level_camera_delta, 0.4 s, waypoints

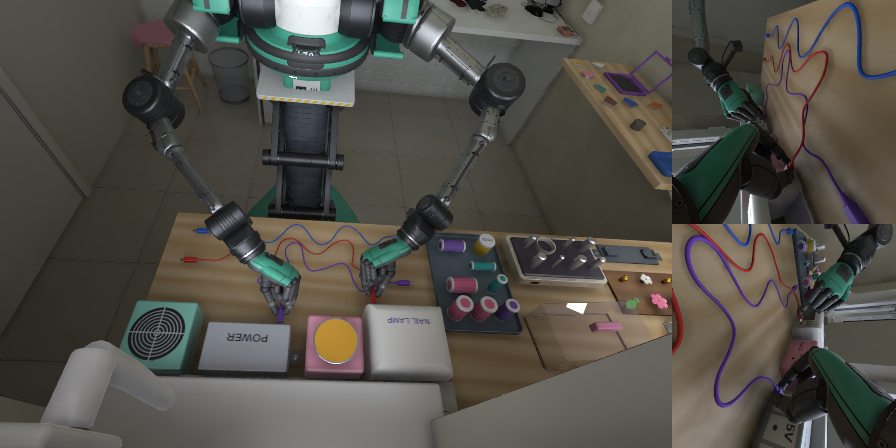R -52 690 275, 2 76 -65, 100 0 4, 0, tips 15 36 123, 16 57 125, 7 45 63, -10 43 56, -22 42 50. L 151 691 326, -2 76 -65, 100 0 -4, 0, tips 15 -37 123, 16 -57 125, 7 -45 63, -10 -42 56, -22 -41 51. Base. Camera 730, 8 80 59, 100 -9 0

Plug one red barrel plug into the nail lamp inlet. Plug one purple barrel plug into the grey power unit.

R500500492t505530486i506471485m500499501r500500500l500500500 L500500491t505471487i506530484m500500500r500500500l500499500 B500500500
